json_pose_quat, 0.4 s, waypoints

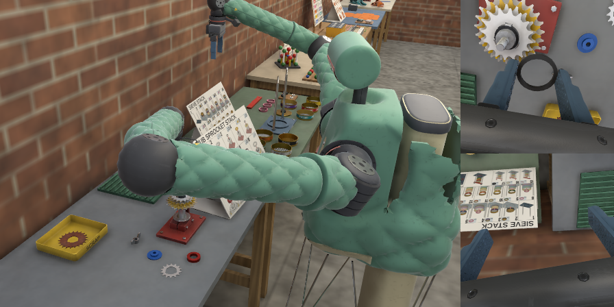R 609 -591 1260, 0 0 -100, 0 100 0, 110. L 591 99 1013, 0 0 -100, 17 99 0, 44. Base. Camera 188 1299 1738, 16 -88 -44, -98 -20 4
{"right": {"position": [0.609, -0.591, 1.260], "rotation": [0.001, 0.000, -1.000, 0.000], "gripper": 0.110}, "left": {"position": [0.591, 0.099, 1.013], "rotation": [0.001, 0.086, 0.996, 0.001], "gripper": 0.044}, "base": [0.000, 0.000, 0.000]}

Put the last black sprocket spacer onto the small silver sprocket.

{"left": {"position": [0.568, 0.058, 1.007], "rotation": [0.000, 0.086, 0.996, -0.001], "gripper": 0.035}}
